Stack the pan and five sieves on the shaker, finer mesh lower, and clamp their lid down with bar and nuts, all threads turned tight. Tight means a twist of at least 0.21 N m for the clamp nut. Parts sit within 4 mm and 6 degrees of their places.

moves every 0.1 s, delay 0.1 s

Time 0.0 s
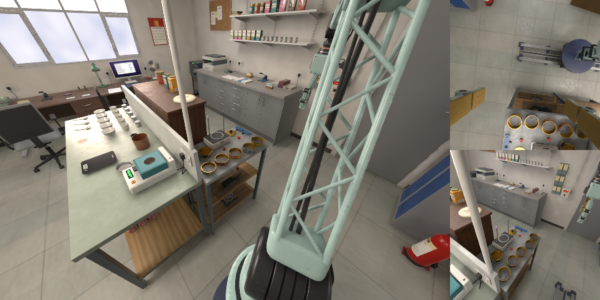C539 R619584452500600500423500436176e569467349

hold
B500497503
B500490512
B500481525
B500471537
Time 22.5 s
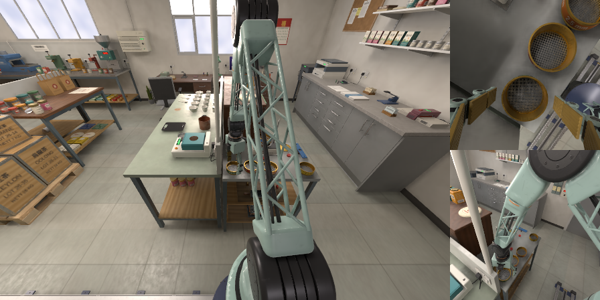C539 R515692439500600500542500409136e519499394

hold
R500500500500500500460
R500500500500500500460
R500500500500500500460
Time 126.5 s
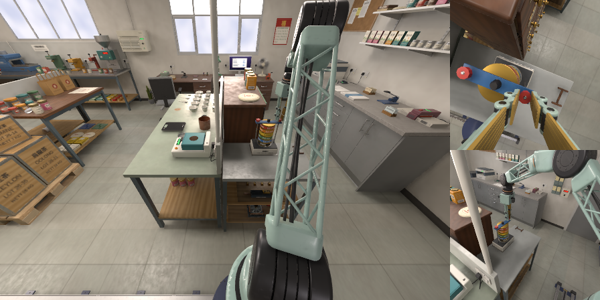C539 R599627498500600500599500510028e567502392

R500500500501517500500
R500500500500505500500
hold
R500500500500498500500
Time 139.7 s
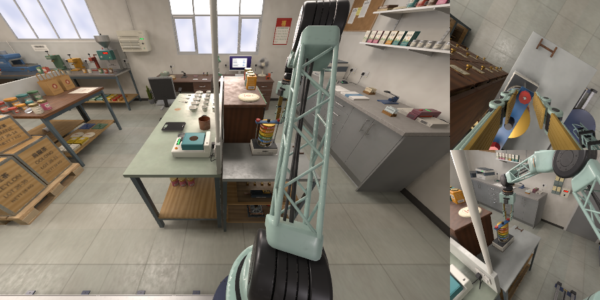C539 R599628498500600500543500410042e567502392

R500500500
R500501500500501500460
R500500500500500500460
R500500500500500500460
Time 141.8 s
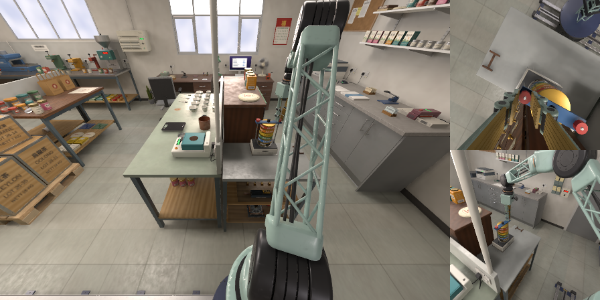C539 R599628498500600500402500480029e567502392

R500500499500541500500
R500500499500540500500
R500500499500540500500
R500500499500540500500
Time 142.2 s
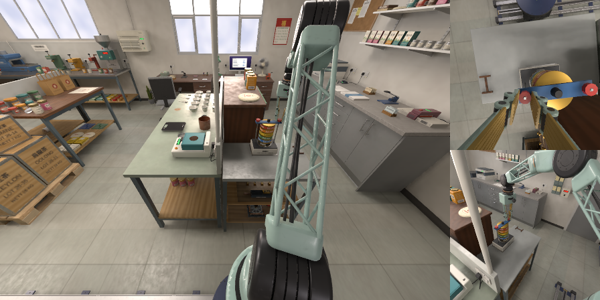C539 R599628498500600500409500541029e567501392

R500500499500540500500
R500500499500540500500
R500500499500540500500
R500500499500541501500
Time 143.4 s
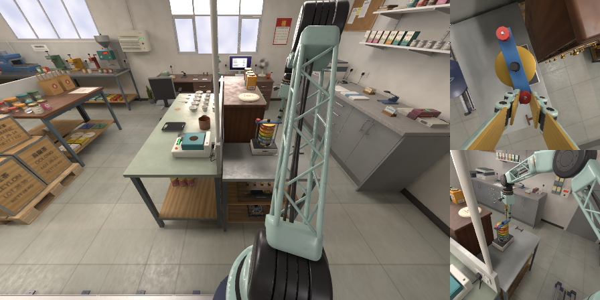C539 R599628498500600500556500583027e567502392

R500500499500536500500
R500500499500536500500
R500500499500528500500
R500500499500514500500
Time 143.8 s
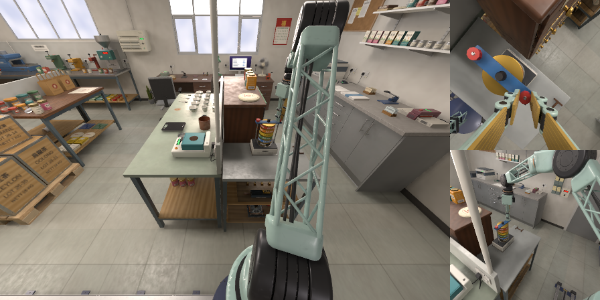C539 R599628498500600500587500549027e567502392

hold
hold
R500500499500501500515
hold
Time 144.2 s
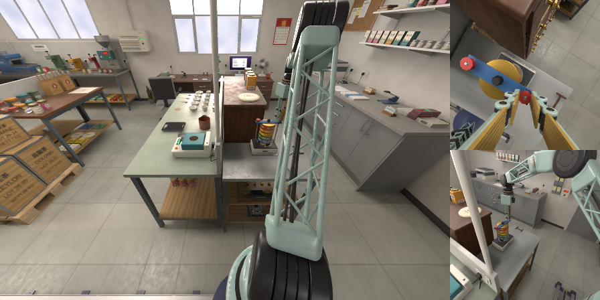C539 R599628498500600500592500539027e567502392

hold
hold
R500498501
R499490501
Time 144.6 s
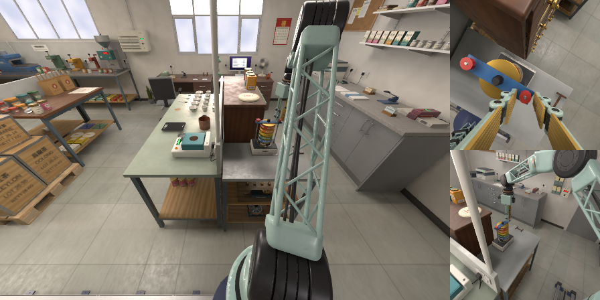C539 R599628497500600500592500538042e567502392

R497483500500498500500
R496483499500493500500
R496488500500488500500
R495491500500484500500
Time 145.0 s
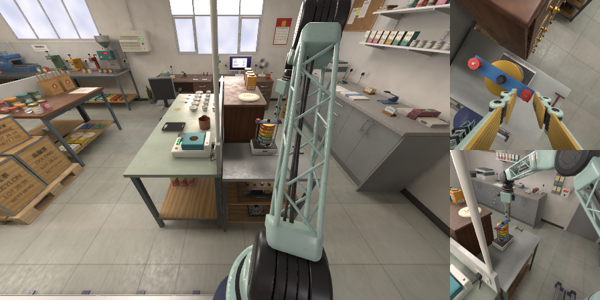C539 R598622498500600500591500542042e566499390

R493490500500482500500
R492490500500481500500
R491491500499481500500
R489492500499482500500
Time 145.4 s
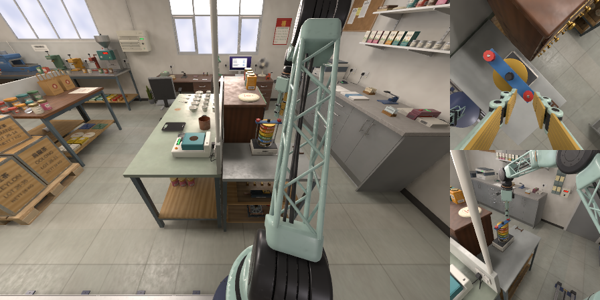C539 R595617498500600500574500568042e564497389

R488493501500482500500
R488494500500481500500
R489495500500481500500
R488497500500481500500
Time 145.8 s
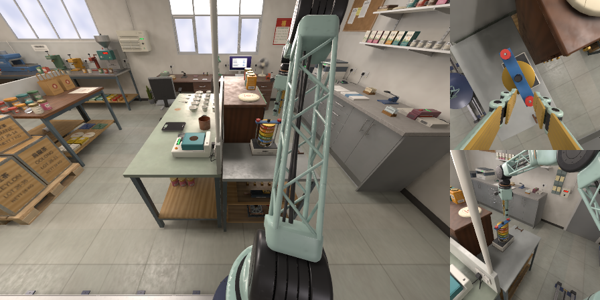C539 R591615498500600500554500584042e562496388

R487498500499481501500
R487498500499481501500
R487498500500482500503
R487498499500482500500
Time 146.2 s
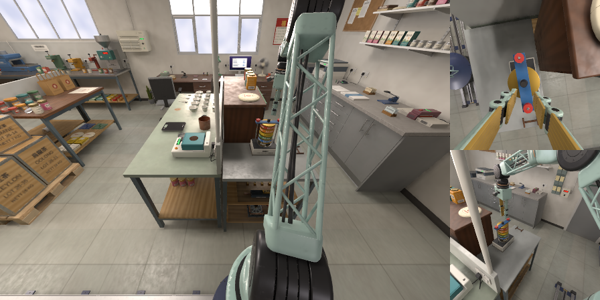C539 R584613498500600500523500597042e558494387

R487499500500481500500
R487500501500481500500
R486500500500482501500
R487500500500482501500
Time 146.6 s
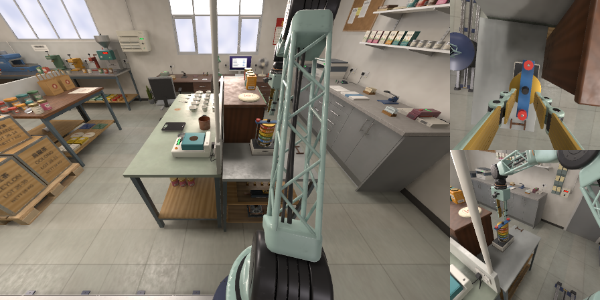C539 R579613498501600500498500600045e555493387

R488501500500481500500
R487502500500481500500
R487502499500482500500
R487504500500482500500
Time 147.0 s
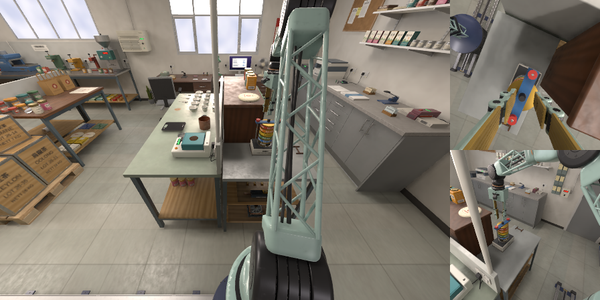C539 R573613498500600500466500594045e552492387

R487504500500481500500
R488504500499481500500
R489505500499481501500
R489508501500481501500
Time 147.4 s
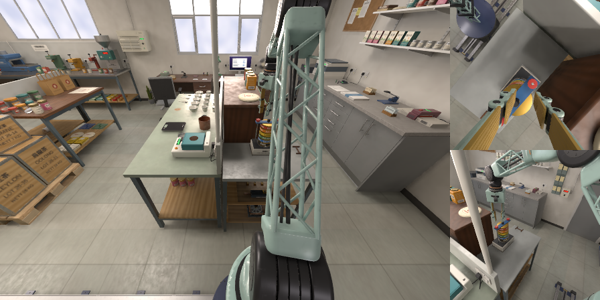C539 R567615498501600500440501580045e549492388

R490508500500482500500
R490509500500482500500
R492510500500481500500
R494511500500481500500
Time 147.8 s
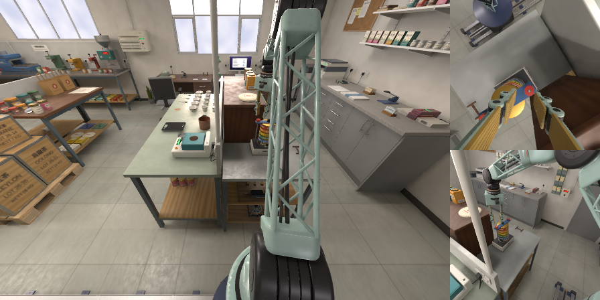C539 R563619498500600500420501559045e547493389

R495511500500482501500
R496512500500482501500
R497512500500483500500
R498511500501488500500
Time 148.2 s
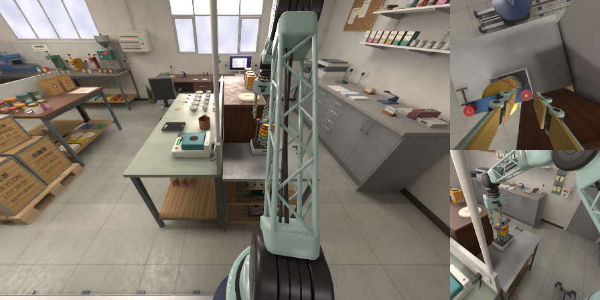C539 R561624498500600499406500534045e546495390

R499510500501492500500
R500506500
hold
hold
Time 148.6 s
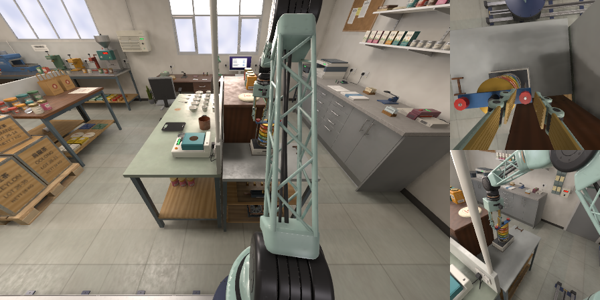C539 R560628498500600500403500524045e546495390

R500499499500500500460
R500500500500500500460
R500500500500500500460
R500500500500500500460
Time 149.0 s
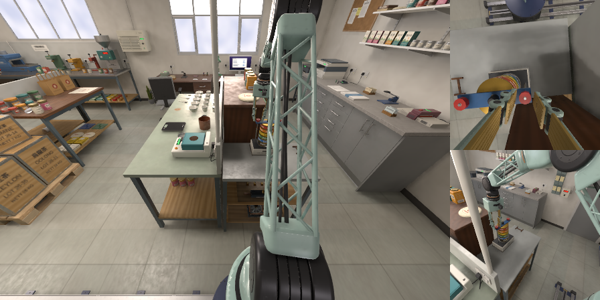C539 R560628498500600500403500524037e546495390

R500500500500500500469
hold
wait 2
R500500500500511500500
R500500500500523500500
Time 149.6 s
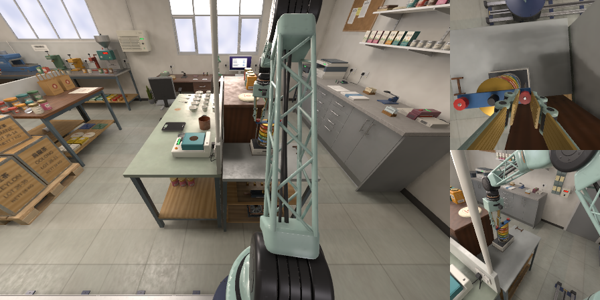C539 R560628498500600500404500526027e546495390

R500500500500531500500
R500500500500537500500
R500500500500540500500
R500500500500541500500
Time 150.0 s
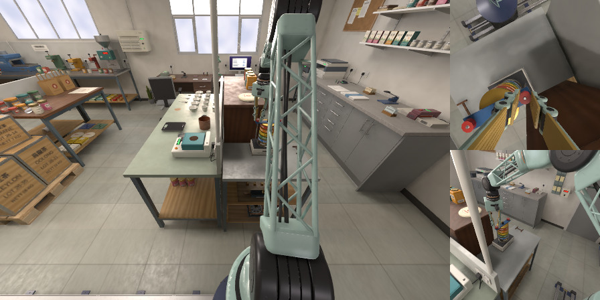C539 R560628498500600500428500569027e546495391

R501500500500540500500
R501500500500540500500
R500500500500536500500
R500500500500530500500
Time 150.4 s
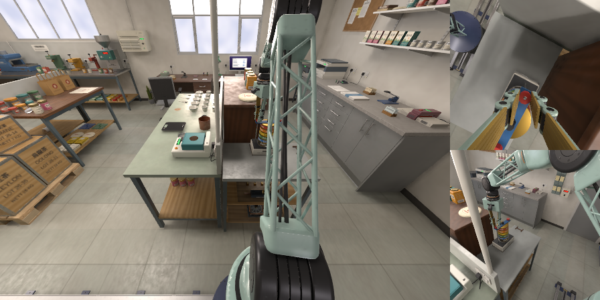C539 R560628498500600500474500596027e546495391

R500500499500530500500
R501500499500533500500
R501500499500535500500
R500500499500536500500
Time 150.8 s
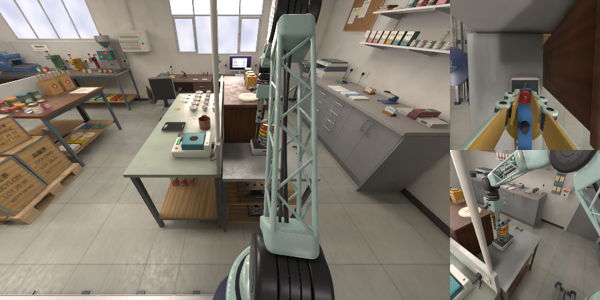C539 R560628498500600500527500596027e546495391

R500500499500536500500
R500500499500535500500
R500500499500525500500
R500500499500512500500
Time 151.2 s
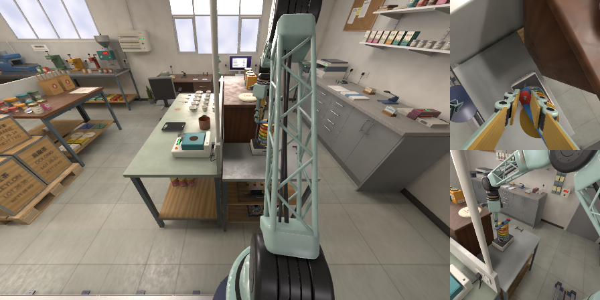C539 R560628498500600500570500572027e546495391

hold
hold
R500500499500501500515
hold
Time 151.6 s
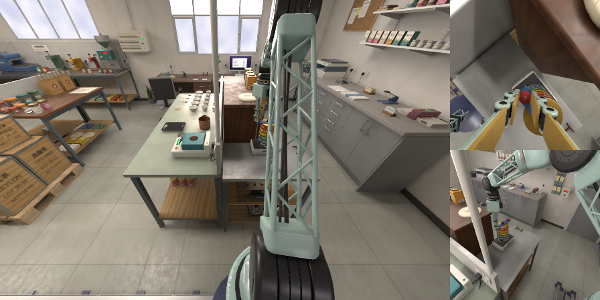C539 R560628498500600500573500568027e546495391

hold
hold
hold
hold
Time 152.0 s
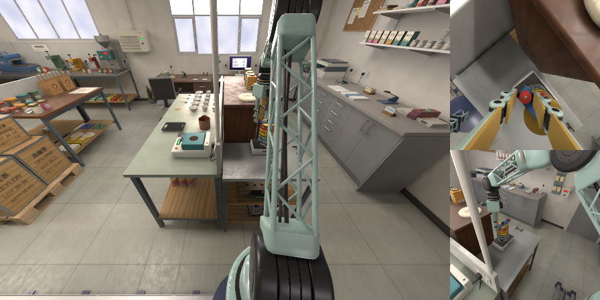C539 R560628498500600500574500568042e546495390

R500497500
R500487499
R500478497
R500475493500498500500
R500478490500494500508
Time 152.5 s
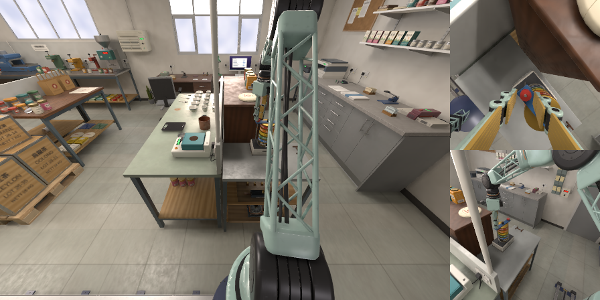C539 R560621497500600500573500568042e546491387

R500479485499490500500
R500479480499486500522
R500481474499483500500
R501484469499482500515
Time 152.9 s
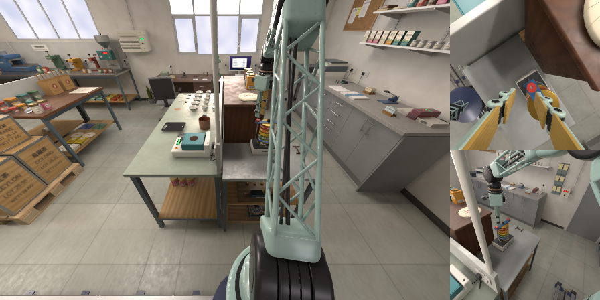C539 R560613491500600501563500578055e546485381

R501488467499482500500
R500491466499483500500
R500495467499484500500
R500497470498485500500
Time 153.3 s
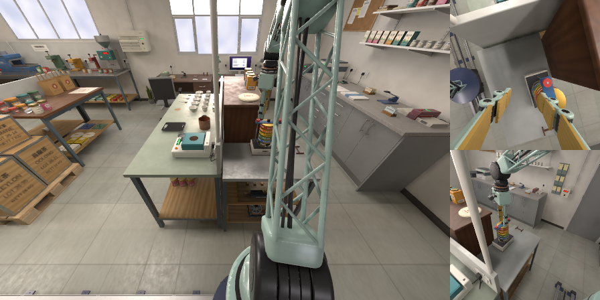C539 R560608476500600501539499592070e545475368

R500498477498489500500
R500499485498494500500
R500499492
hold
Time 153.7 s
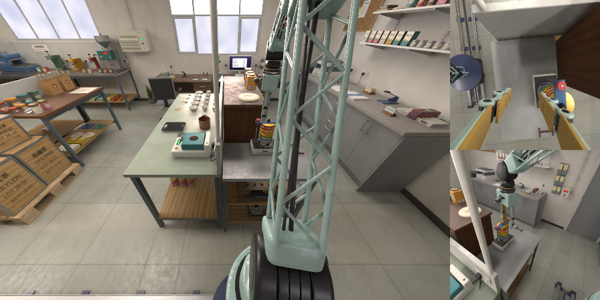C539 R561606466500600501523499597070e544469360

hold
hold
hold
hold
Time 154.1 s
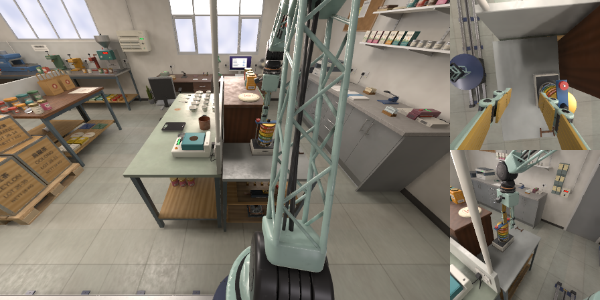C539 R560606465500600500523500597070e544469361

hold
hold
hold
hold
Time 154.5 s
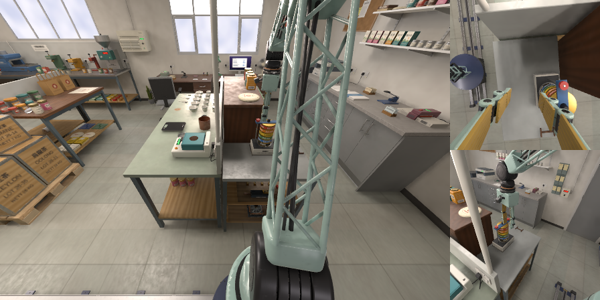C539 R560607465500600500523500597070e544469361

hold
hold
hold
hold
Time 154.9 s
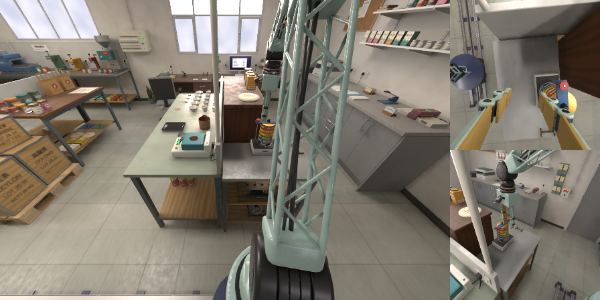C539 R560607465500600500523500597070e544469361

done
